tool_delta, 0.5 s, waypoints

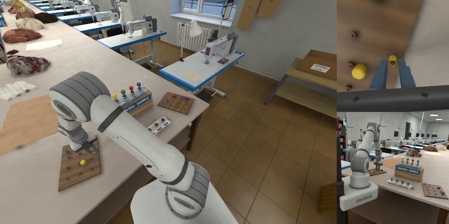R -444 681 339, 0 100 0, 71 0 71, 19. Base. Camera 730, 0 73 69, 100 0 0

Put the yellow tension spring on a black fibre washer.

R500500514 B500500500
